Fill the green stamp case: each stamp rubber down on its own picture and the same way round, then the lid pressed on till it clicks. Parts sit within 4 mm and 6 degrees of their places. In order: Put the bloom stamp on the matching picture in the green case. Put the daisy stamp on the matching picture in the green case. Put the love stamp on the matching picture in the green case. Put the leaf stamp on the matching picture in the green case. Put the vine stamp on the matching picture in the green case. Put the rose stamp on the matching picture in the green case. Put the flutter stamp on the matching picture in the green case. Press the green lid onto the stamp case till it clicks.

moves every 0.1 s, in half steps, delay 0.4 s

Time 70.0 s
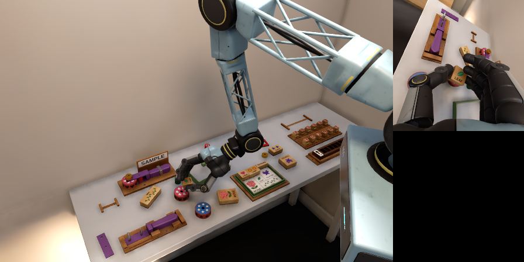C536 R500696449421561494459455579022t500476676i530519677m500521678r470523679e527543449

R604502537500556500500i500498499e544530544
R606500540500556500500t500507498e548530544
R607502542502556499500
R605504539502554499500
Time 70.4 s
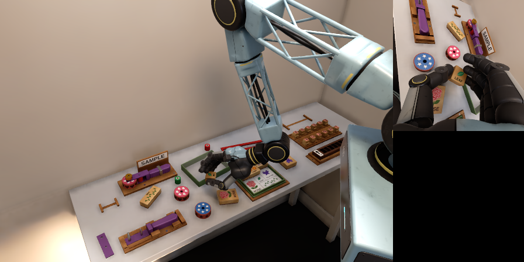C536 R521696457425561525492455589021t500477676i530518677m500521678r470523679e536547458

R605510539502550499500
R598520538500546500500
R587530535500540500500
R563538526502532499500
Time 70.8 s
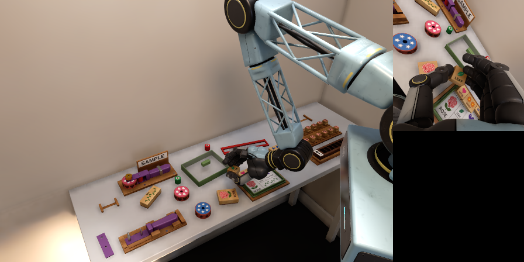C536 R543696466440562551526454585020t500477676i530517676m500520677r470523679e546553467

R537540516502522499500t500505498i500501500m500500501r500491497
R513530506500512500500t500506498
Rt500505498
Rt500505499i500501501
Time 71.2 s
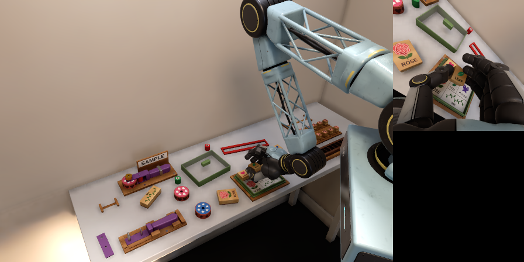C536 R564702474460561568552454572020t500477676i530517676m500520677r470523679e557561475

Rt500504499
Rr500492498
Rm500501500
hold
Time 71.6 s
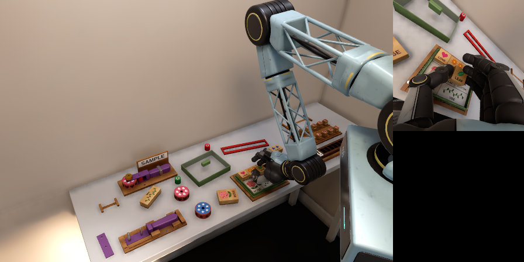C536 R566706475463561570556454569020t500477676i530518677m500520678r470523679e559565476

hold
R502500499503500501500
R503502498
R506504499505500501500
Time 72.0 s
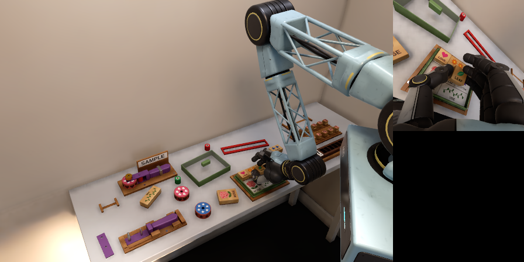C536 R566706475463561570556454569021t500476676i530518677m500521678r470523679e558565476

R504506500506500503500
R504506500
R503506501
R502508499
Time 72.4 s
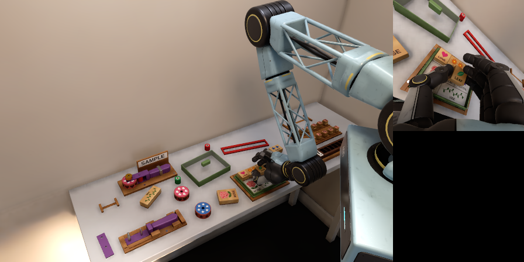C536 R566706475463560571556453568022t500476676i530518677m500521678r470523679e559567476

R499510498
R499508498
R500508500
R501510502
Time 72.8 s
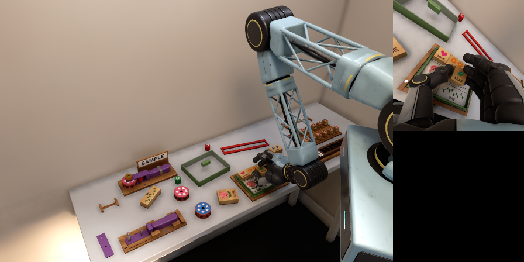C536 R567707475462558572556452567022t500476676i530518677m500521678r470523679e559570477

R499512503
R498512501
R498512501
R500512500
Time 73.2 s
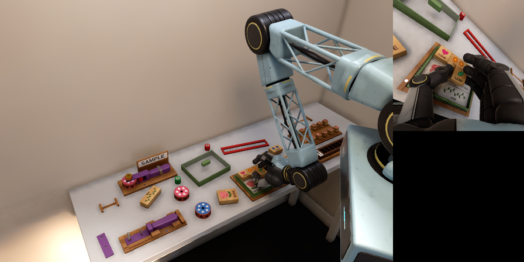C536 R567710475462558572556452567022t500476676i530518677m500521678r470523679e559572477

R500512500
R500512500
R500510500
R500508500
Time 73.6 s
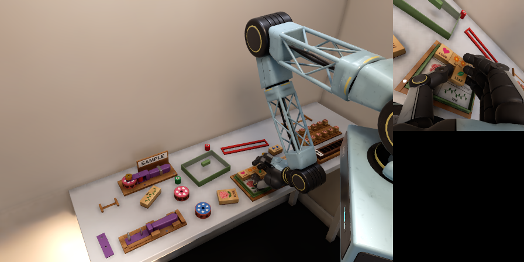C536 R567712475462558572556452567022t500476676i530518677m500521678r470523679e559575477

R500508500
R500508500
R500500500t500506498i500499500m500498500r500491497
hold
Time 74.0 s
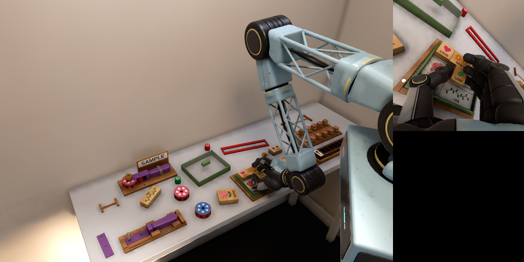C536 R567714475462558572556452567022t500476676i530518677m500521678r470523679e559577477

hold
hold
R500500500
hold
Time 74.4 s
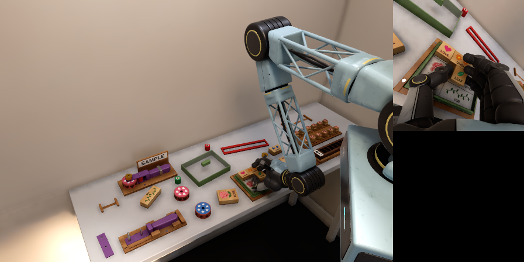C536 R567714475462558572556452567022t500476676i530518677m500522678r470523679e559577477

Rt500504499m500499500r500495498
Rt500501500m500500499r500499500
Rt500499500i500501500m500501500r500501500
hold
Rt500499500i500502500m500502501r500501500
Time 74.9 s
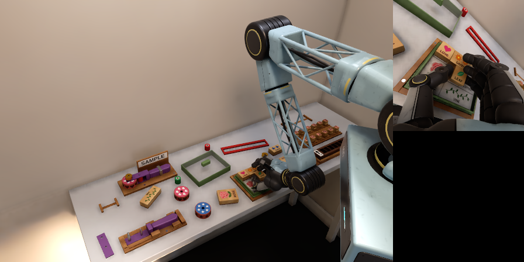C536 R567714475462558572556452567022t500476676i530518677m500522678r470523679e559577477

Rt500499500i500502500m500502500
Rt500496500i500505500m500505500r500504500
Rt500492499i500509500m500506499r500506499
Rt500494500m500505500r500504499
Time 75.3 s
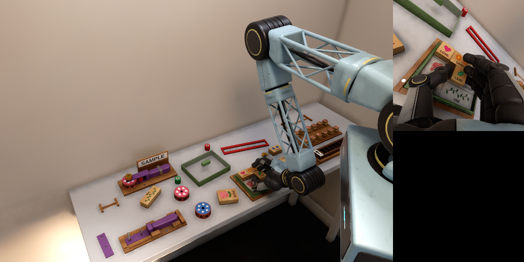C536 R567714475462558572556452567024t500475676i530518677m500522678r470525679e559577477

Rt500497500i500506501
hold
Rt500498500r500499500
R500490500
